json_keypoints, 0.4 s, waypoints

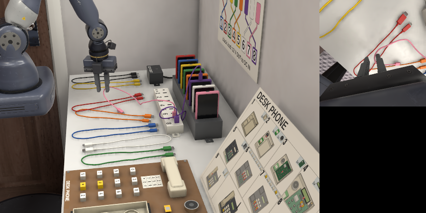R 351 41 859, 4 2 -100, 94 -33 3, 22. Base. Camera 312 -1496 1535, 14 88 -44, 99 -17 -1
{"arm": {"points": [346.8, 39.0, 978.6, 331.7, 47.9, 858.1, 371.0, 34.1, 859.4]}, "base": [0.0, 0.0, 0.000]}

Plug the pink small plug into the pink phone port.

{"arm": {"points": [326.8, 24.4, 1004.0, 338.2, 45.5, 884.6, 368.0, 16.9, 889.6]}, "base": [0.0, 0.1, 0.000]}
